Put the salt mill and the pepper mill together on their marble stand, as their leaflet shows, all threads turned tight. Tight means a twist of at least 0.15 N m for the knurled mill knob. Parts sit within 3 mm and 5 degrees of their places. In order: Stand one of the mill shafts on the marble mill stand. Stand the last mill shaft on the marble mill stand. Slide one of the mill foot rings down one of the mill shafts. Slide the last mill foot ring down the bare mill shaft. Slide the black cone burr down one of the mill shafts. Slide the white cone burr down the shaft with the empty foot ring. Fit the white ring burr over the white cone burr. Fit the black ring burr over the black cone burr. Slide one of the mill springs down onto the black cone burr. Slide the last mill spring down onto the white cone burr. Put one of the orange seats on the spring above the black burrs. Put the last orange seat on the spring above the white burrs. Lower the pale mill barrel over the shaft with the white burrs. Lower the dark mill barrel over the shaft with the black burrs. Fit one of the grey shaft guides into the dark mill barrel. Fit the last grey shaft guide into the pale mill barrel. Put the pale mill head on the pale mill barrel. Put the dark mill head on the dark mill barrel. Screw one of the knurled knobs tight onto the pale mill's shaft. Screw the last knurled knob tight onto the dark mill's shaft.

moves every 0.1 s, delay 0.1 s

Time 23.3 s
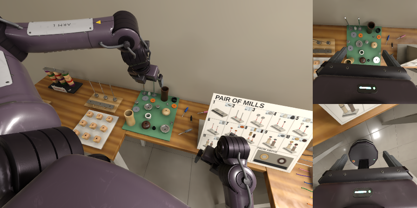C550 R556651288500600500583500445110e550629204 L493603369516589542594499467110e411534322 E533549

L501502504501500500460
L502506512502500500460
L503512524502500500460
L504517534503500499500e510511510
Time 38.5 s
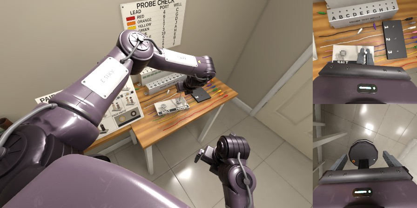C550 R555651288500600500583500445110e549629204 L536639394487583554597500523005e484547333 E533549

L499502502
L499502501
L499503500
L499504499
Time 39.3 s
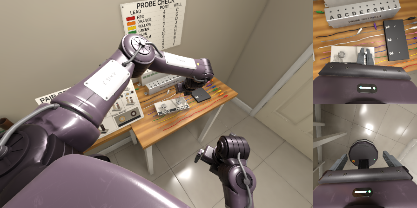C550 R555651288500600500583500445110e549629204 L536643395487583555597500524005e484550333 E533549

hold
hold
L499500499499500500521
hold
hold
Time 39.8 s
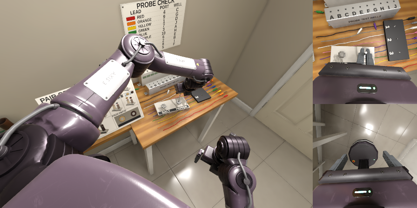C550 R555651288500600500583500445110e549629204 L536643395487583554597500523005e484550333 E533549

hold
L500499499
hold
hold
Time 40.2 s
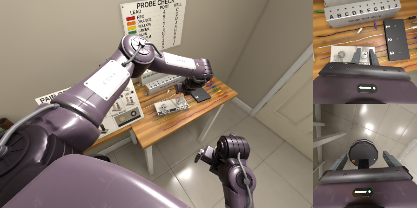C550 R555651288500600500583500445110e549629204 L536643395487583554597500523026e485550333 E533549

hold
L500493494
L502487490
L503479484
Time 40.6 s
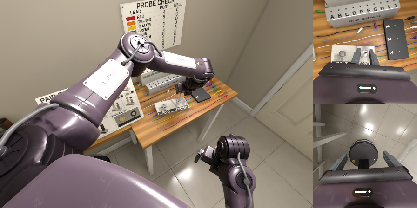C550 R555651288500600500583500445110e549629204 L537640393487583554597500523026e484548333 E533549

L503472480
L502470485500501500500
L498472492500502500500
L488469496500505500500
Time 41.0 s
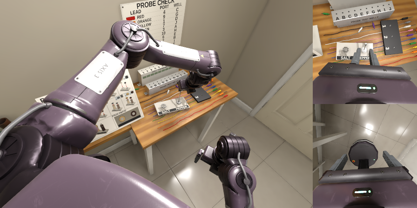C550 R555651288500600500583500445110e549629204 L537628388488583554598500522026e480540334 E533549

L480464498500510500500
L473461498500514500500
L469461497500515500500e448475500
L468461496500516500500
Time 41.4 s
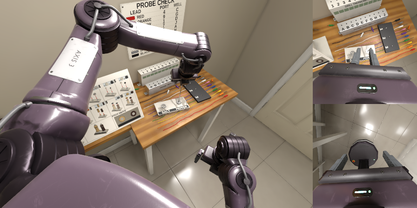C550 R555651288500600500583500445110e549629203 L527612387499583556600499503026e459529335 E533549

L469462496500516501500
L472466497500514501500
L476470498500513500500
L482477497500510500500
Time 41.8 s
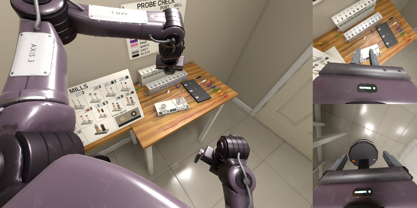C550 R556651288500600500583500445110e549629204 L514597386511583555598500480026e436526331 E533549

L487484497500506500500
L492490498500504500500
L496494498
L499496499
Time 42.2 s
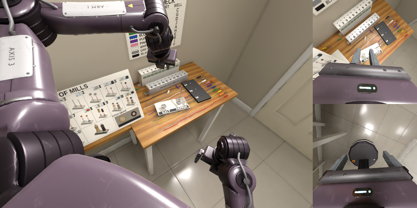C550 R556651288500600500583500445110e549629204 L510592386515583554596500473026e429526329 E533549

hold
hold
L500499498
hold
hold
L501499498
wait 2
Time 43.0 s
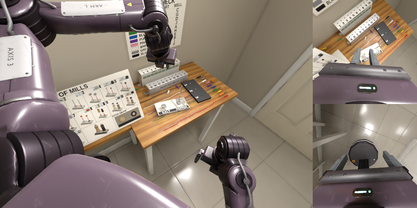C550 R556651288500600500583500445110e549629204 L510592386515583554596500473026e429526329 E533549

hold
B499501502
B498506510
B495512521
B492518532
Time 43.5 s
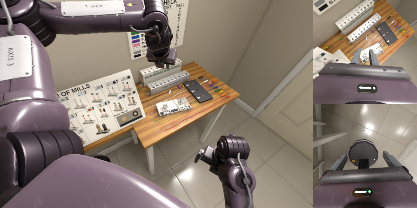C550 R555651288500600500583500445110e548629204 L509592386515583554596500473026e427526330 E533549

B489524541
L496499499500501500500 B486529550
B484533559
B482536566
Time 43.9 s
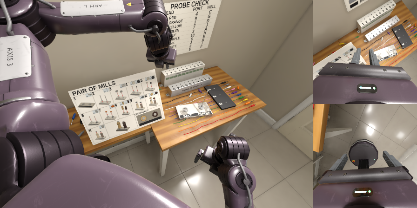C550 R555651288500600500583500445110e549629203 L510592385515583554596500473026e428526329 E533549

B480539570
B479541574
B479543577
B479543577
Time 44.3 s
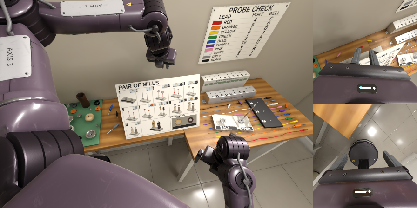C550 R555651288500600500583500445110e549629203 L510592385515583554596500473026e429526329 E533549

B478542577
B479541574
B481539569
B482536564
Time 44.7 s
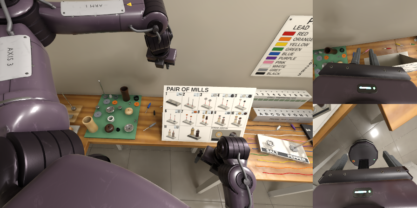C550 R556651288500600500583500445110e550629203 L510592385515583554596500473026e430526329 E533549

B484532558
B487527550
B490522540
B492517530
